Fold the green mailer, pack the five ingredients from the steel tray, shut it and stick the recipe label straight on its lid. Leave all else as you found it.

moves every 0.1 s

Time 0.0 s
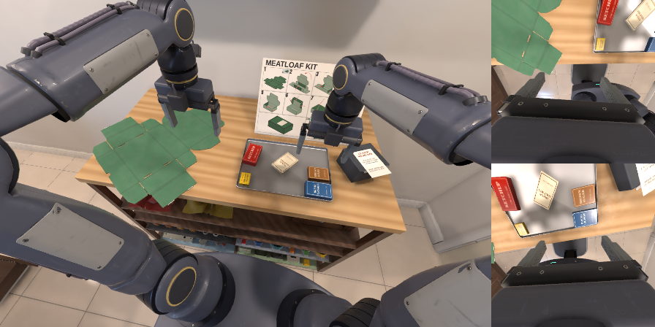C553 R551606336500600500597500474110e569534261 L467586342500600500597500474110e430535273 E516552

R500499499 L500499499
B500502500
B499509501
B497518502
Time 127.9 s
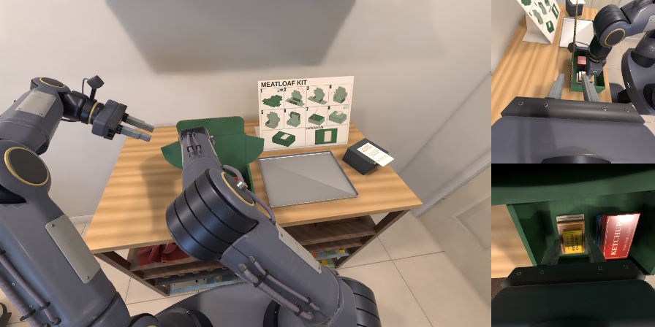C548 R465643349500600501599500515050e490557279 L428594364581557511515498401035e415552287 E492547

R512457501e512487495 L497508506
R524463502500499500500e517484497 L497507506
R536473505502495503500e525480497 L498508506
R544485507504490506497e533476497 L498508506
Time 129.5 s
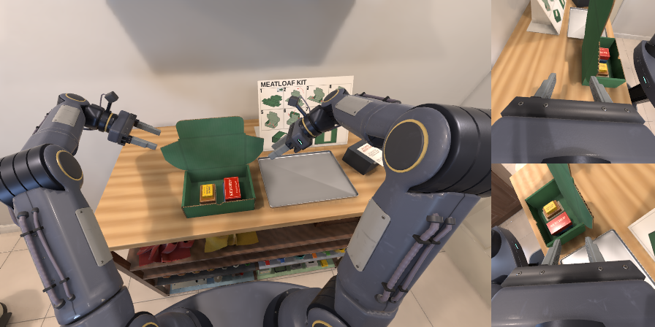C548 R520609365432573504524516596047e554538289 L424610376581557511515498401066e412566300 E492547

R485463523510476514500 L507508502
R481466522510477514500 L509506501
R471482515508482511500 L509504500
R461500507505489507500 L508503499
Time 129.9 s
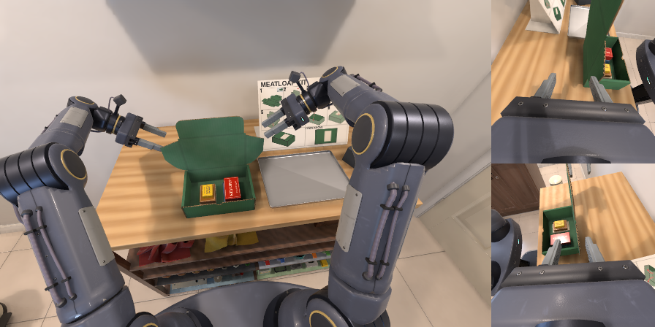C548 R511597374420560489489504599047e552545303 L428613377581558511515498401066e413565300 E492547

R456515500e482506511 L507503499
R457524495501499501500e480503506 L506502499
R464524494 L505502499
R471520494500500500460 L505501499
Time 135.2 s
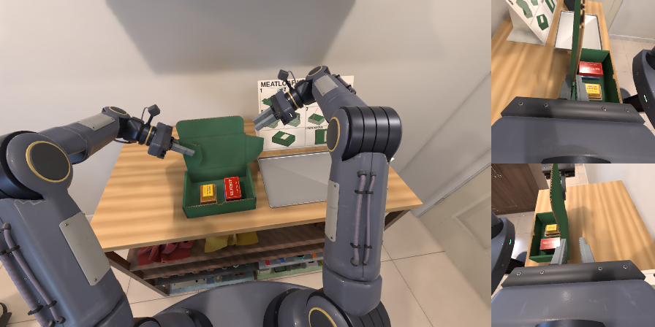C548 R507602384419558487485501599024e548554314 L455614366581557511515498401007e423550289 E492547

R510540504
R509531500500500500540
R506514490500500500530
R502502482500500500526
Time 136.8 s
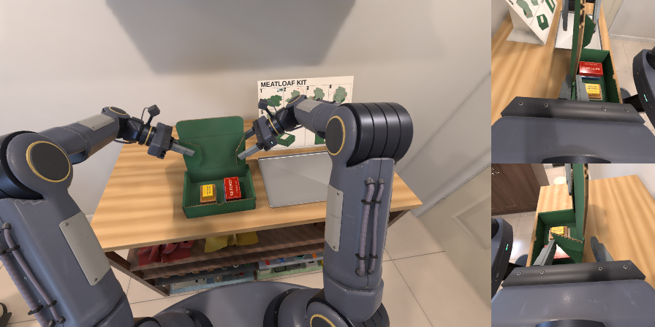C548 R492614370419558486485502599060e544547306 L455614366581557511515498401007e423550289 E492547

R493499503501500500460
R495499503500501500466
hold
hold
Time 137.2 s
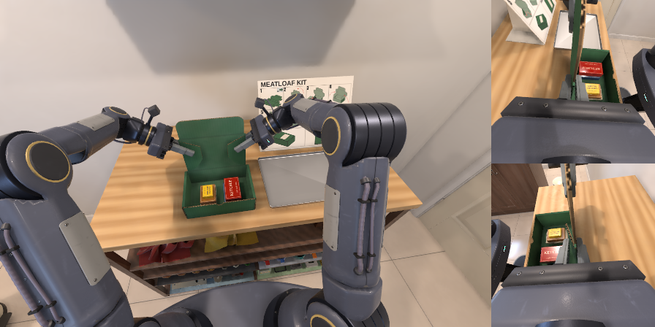C548 R490614371419558487485501599013e543548307 L455614366581558511514499401007e423550289 E492547

hold
R499500497500500501494
R499500497500499501494
R499500498500500500500
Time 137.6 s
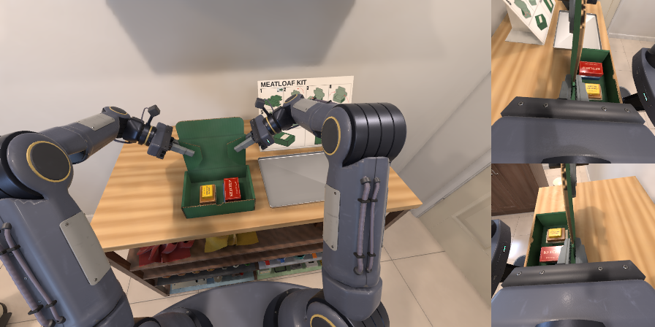C548 R490614371419557487485501599008e543548308 L455614366581558510513499401007e423550289 E492547

hold
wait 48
R500499499500500500500
hold
hold
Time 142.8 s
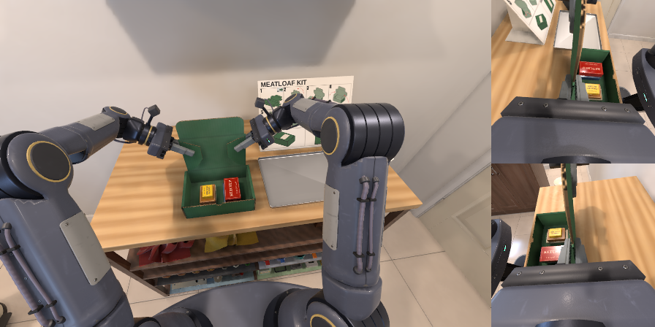C548 R490614371419557486484502599007e543548308 L455614366581558510514498401007e423550289 E492547

hold
R500499499500500500500
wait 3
R500499498500500500538
hold
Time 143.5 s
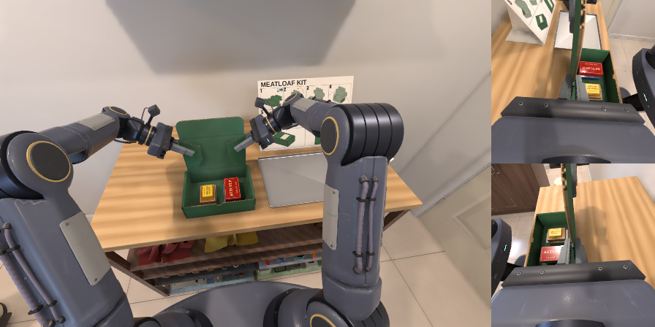C548 R490614372419557486484502599007e543549308 L455614366581558510514498401007e423550289 E492547

hold
hold
hold
hold
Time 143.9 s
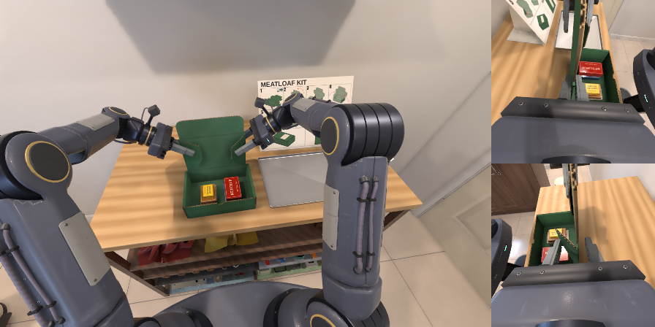C548 R490614371419557485484502599046e543548308 L455614366581558512515498401007e423550289 E492547

R505498500500501500500
R520493501
R535485503501501500500
R538477509501501497500
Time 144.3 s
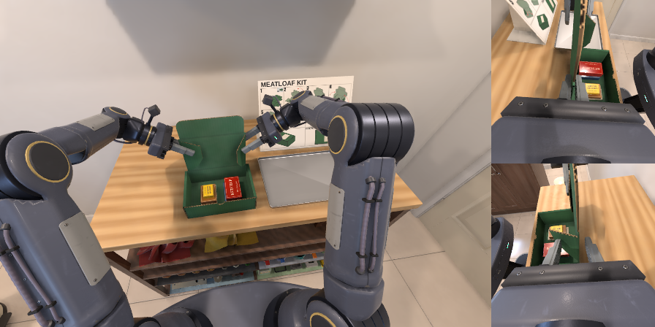C548 R498611372419558487485501599045e547548307 L455614366581558512515498401007e423550289 E492547

R531470515501500494500
R512464522501500493500
R493462525501500492500
R473466517501500491500e476511513
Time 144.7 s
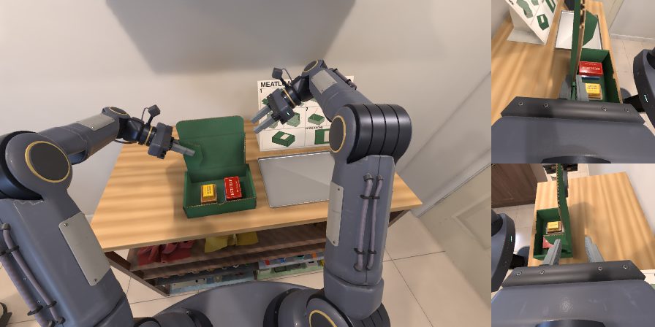C548 R504596382426566488485501599045e546550310 L455614366581558512515499401007e423550289 E492547

R459475506501500492500e471507507
R449483497501500493500e470504501
R448492492501500495500e473502497
R453497491e477502496
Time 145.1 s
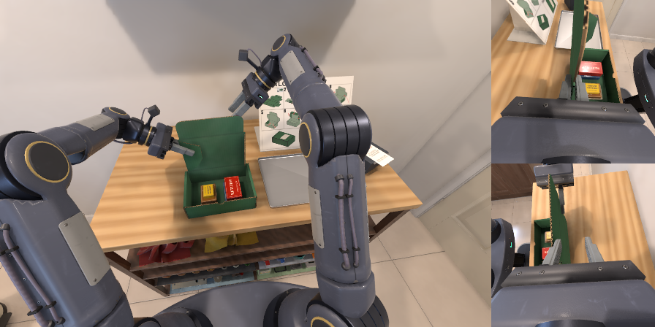C548 R485588382434575489485502599045e535552311 L454614366581558512515499401007e422550288 E492547

R457501489
R467506485
R486506482501502501500
R502499480
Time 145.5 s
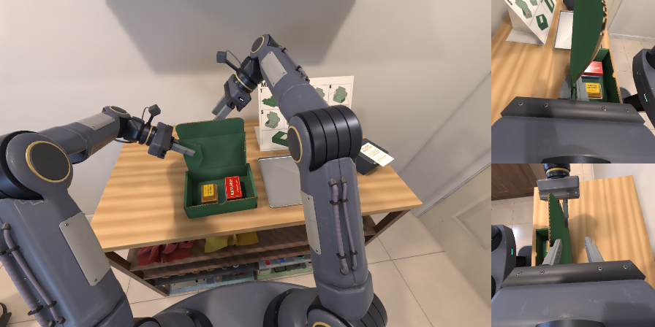C548 R474589377435575488484502599045e530549307 L455614366581558511514499401007e423550288 E492547

R503502480
R503506480
R503509480
R503512482
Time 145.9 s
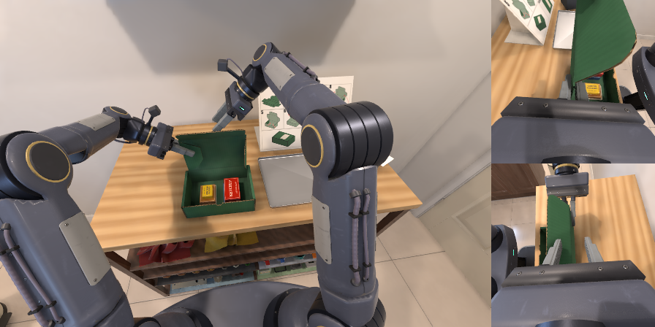C548 R475591370434575490486500599044e533544299 L455614366581558510512500401007e423550289 E492547

R502515484
R502517487
R501517490
R501516493e497501500
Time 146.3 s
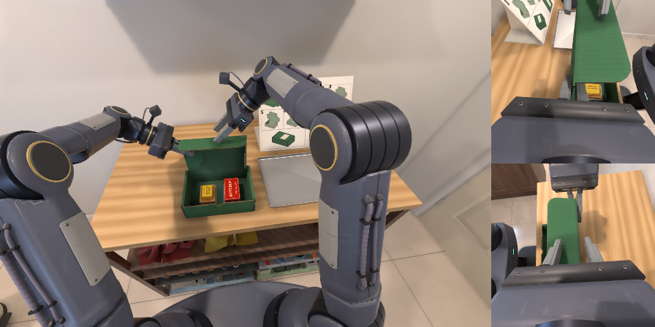C548 R476597366434574490486500599045e535542296 L455615366580559510512500401007e423550289 E492547

R500515495498499500500
R498512496495500499500
R497507497491500498500
R495505498490500498500
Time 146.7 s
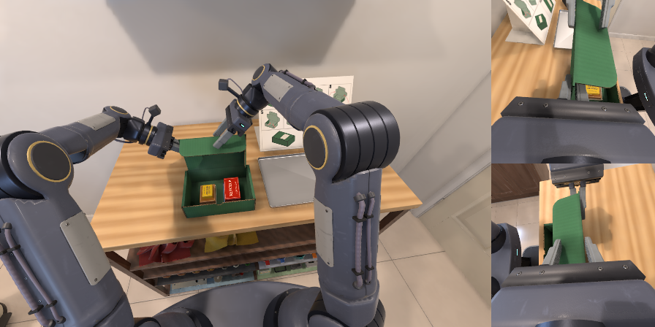C547 R475601365435574484486508599046e533544299 L455614366581558511514499401007e423550289 E492547

R495505498491500499497
R496504497494500500500
hold
hold
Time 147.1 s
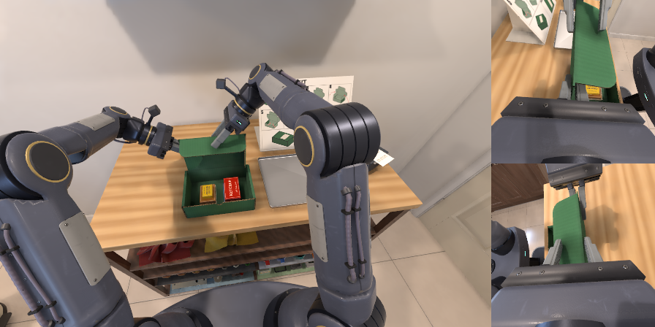C548 R473602365436574479486516598043e531546302 L455614366581558511514499401007e423550289 E492547

hold
hold
L500499499500500500500
hold
hold
hold
L500499499500500500500
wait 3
L500499499500500500540
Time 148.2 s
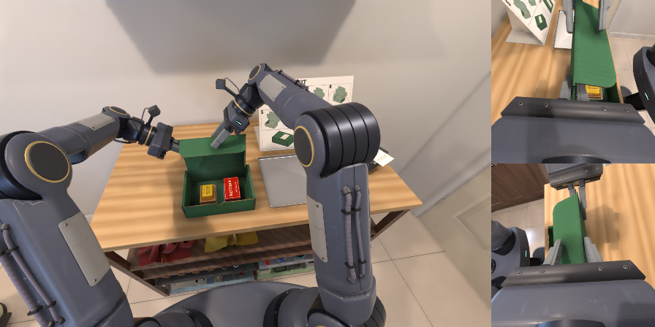C548 R473602364436573478486517598043e531546302 L455614366581558511513500401007e423550289 E492547

L500499499500500500540
L500499499499499500540
L500499499499499500540
L501499499500500500540
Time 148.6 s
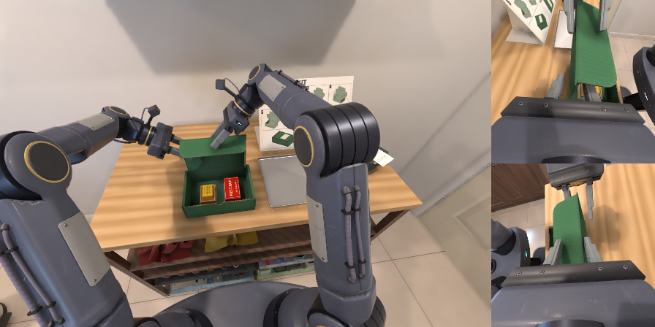C548 R473602364436573478486517598043e531546302 L455614366581558511513500401044e423550289 E492547

L501500500500500500528
hold
hold
L501499499
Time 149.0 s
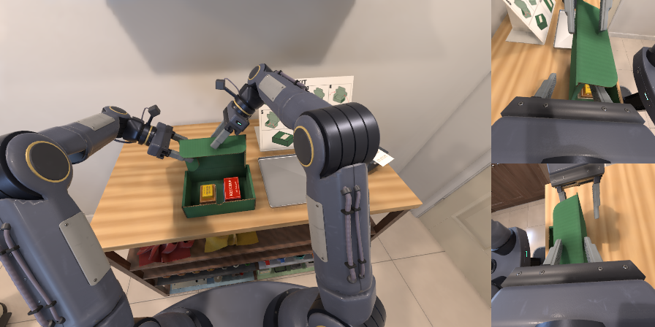C548 R473602364436573478486517598043e531546302 L455614366581558511513500401065e423550289 E492547

L488497498499498499500
L470495497499498499525
L456498500
L453503506501500500500
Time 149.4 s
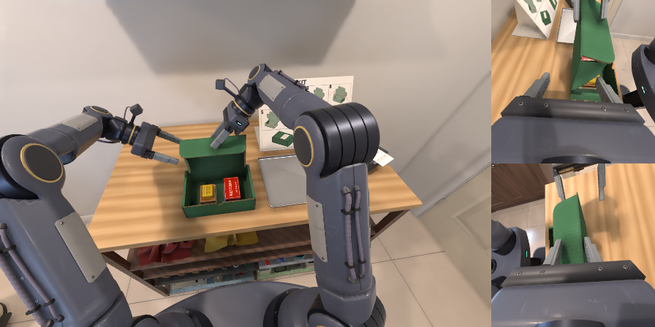C547 R473602364436573478486517598043e531546302 L440614366581557512515499401090e419552289 E492547

L462513518
L477523531
L492532536
L504537533
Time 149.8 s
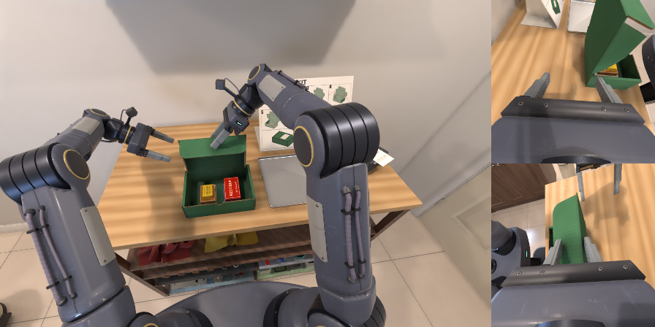C548 R473602364436573478486517597043e531546302 L431625379581557511515499401090e413566301 E492547

L518539524e508529525
L531538512e514514516
R501504490503500500500 L540536504e516505510
R497509478507500501500 L542532499501500500500
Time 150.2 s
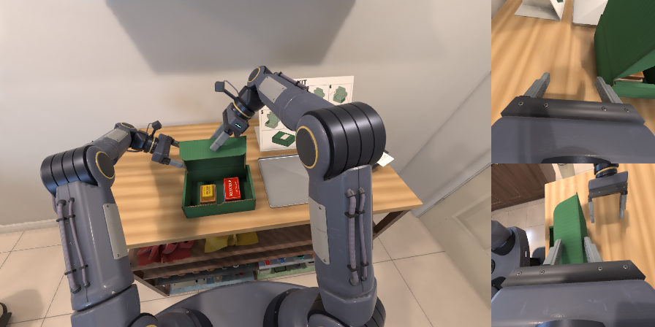C548 R472603361435574480486514598043e531545300 L445642384581557512515499401090e418574309 E492547

R495514469511500500500 L537523495
R494517468513500498500 L528514494
R496514477510499498500 L516506495
R499506490 L506501498501500501500
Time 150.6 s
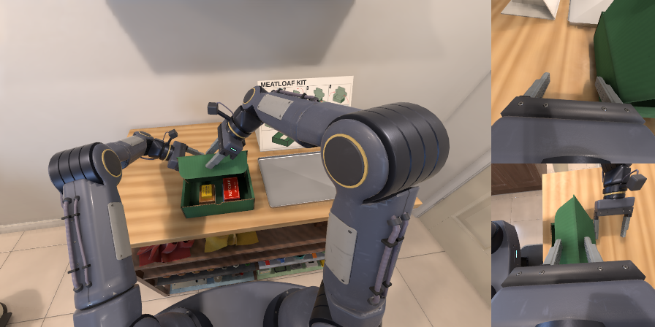C547 R470609351436576491485499599043e536538288 L455647383581557512515500401090e422573311 E492547

hold
R500501500
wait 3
L499499499
hold
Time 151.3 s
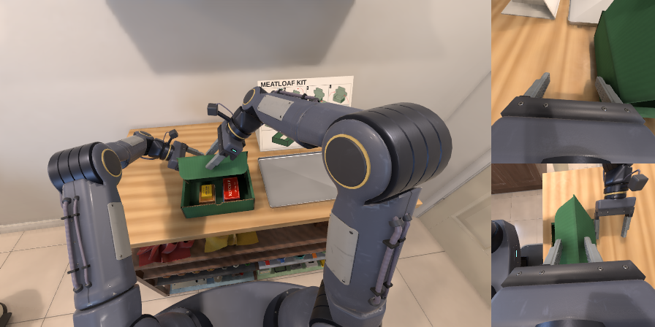C548 R470609350436577491485499599043e536538287 L455648383581558512515501401090e422573310 E492547

hold
hold
R497513488507501497505
R494524478514501494506
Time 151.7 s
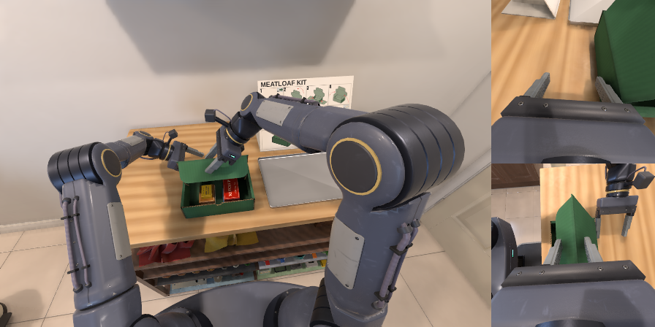C548 R469613347439579497486493599043e537537285 L455648383581558512515501401090e422573310 E492547

R496526478517501493500
R500523484517502493504e500494476
R502521488517502493500e497495478
R502520490517503493496
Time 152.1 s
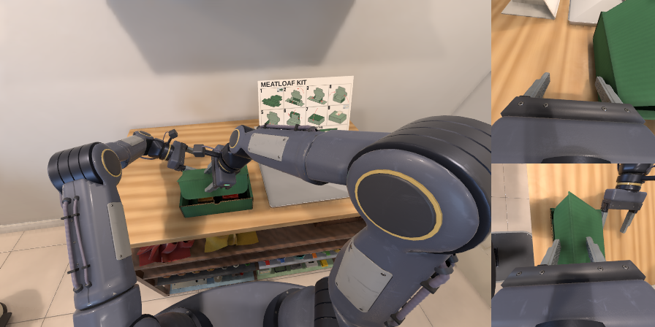C547 R469623340447583520486469594050e538534274 L455647383581558512514501401090e422573310 E492547

R502518491517503494500
R502516491517504494495
R501514491516504494500
R501513491513504494523
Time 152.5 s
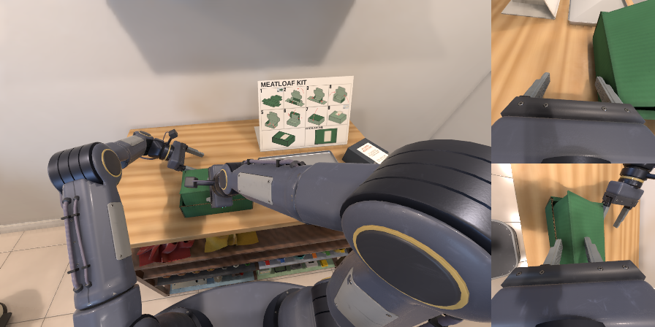C547 R470629337456579543487447584042e533533264 L455647383581558512514501401090e422573310 E492547

R501508493502504494500
R501504493490503493500
R501501493485503493500
R502501493485502493511e482506501
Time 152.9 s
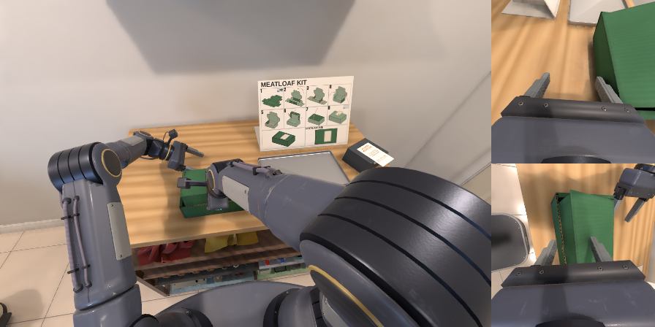C548 R470632334467588534487460591073e524535259 L455648383581558512515501401090e422573310 E492547

R501502493486501495500
R501503494488501497500
R502504494488500499500
R502505494488500499500
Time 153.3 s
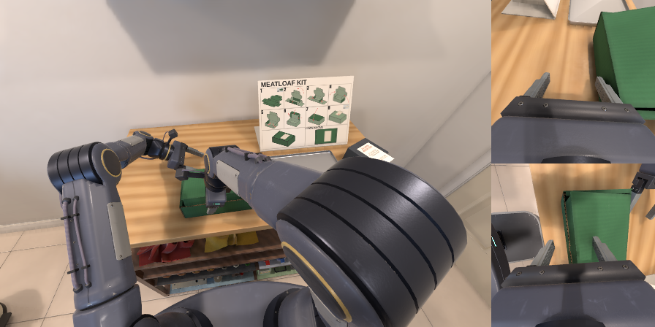C548 R471633332471594517486479597075e521536263 L455647383581558512515501401090e422573310 E492547

R501506495487500498500
R501507496485500498500
R501507497488500499500
R501507498492500499500
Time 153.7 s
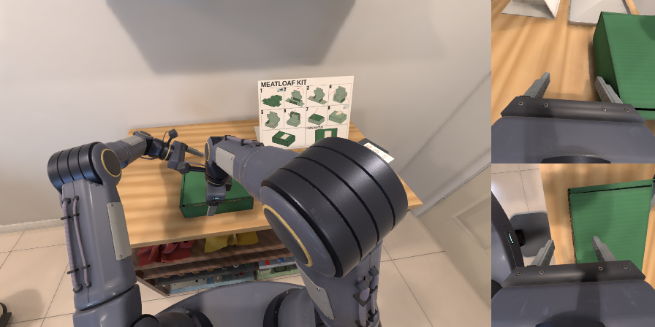C548 R471636330474597499486497599075e518538271 L455647383581558512515501401090e422573310 E492547

R501507499
R501506499
R501504499
hold
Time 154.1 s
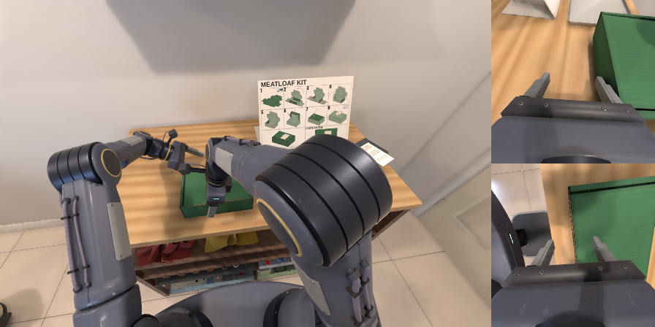C547 R471638331474597498485499599075e516539273 L455647383581558512515501401090e422573310 E492547

R501501499499500500500
hold
hold
R502495499 L493493505
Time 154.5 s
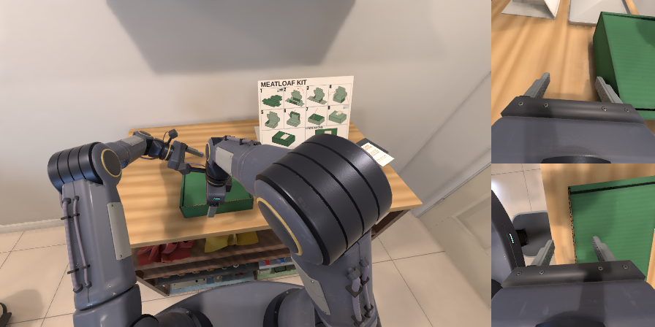C548 R471638331474597497485499599075e516539273 L455647383581558512514501401090e422573310 E492547

R503487500e502498495 L484484509
R504476500e506496492 L473473506499498500500
R505469500e511494492 L467466501498496501460
R511466505e514494496 L471471498494489505460
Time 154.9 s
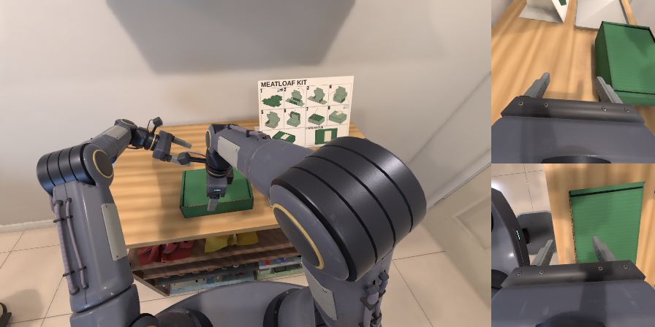C548 R473627331474597497485500599075e520537270 L442636386579559515520498402090e419572308 E492547

R517469511500500500460e514496500 L479482498489481509460
R523477519502500499460 L483485497487477510460
R527486525505500498460 L482486495487476510460
R530492529507501497460 L481486493487476510460
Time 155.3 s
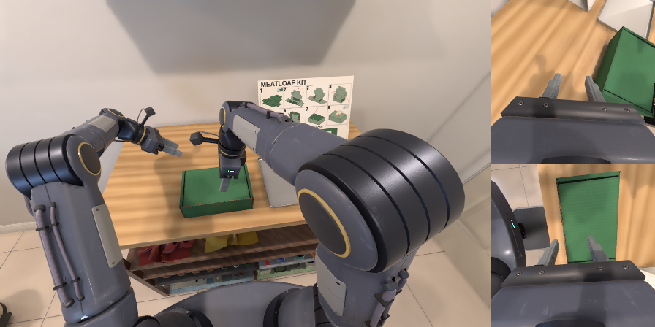C548 R483618341476597501486495599051e525535271 L433629384562574526553485417040e423560301 E492547

R531495529509501496472 L481487491486477510464
R530496529509501496500e501500504 L482488489486477510500e521482489
R530496529509501496500 L482488488487477510500
R531496530510501496500 L483487487487477510500
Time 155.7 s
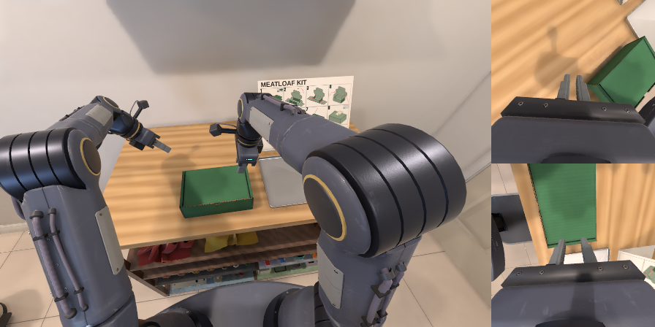C548 R496617354482597515486483598030e527535273 L425624379541587528581480444011e431552294 E492547

R531495530510501496500 L482488486486476511500
R530495529510501496500 L483488485486477510500
R530495529510501496500e500502507 L483488485487477510500
R530495529509501496500 L483488484487477510500
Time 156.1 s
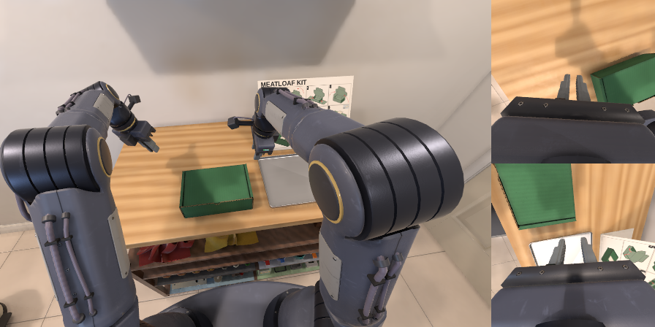C548 R509615368488595529486469594030e529535276 L417619373518596520597486480011e439548292 E492547

R530495529509501495500 L483487483486476510500
R526495526509501496500 L483487484486476510500e518506510
R522496521508500497500 L484488485488478510500e516508512
R514497512505500498500 L491492490492487506500
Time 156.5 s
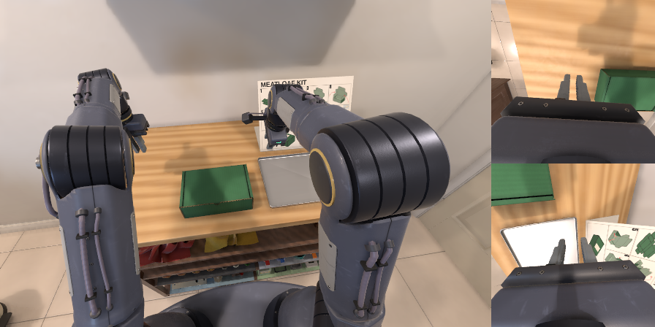C548 R519613379493591540485460590030e530536280 L410614367500600504599499515011e446550294 E492547

L497497495
R500499499
L500500499500500500500
hold
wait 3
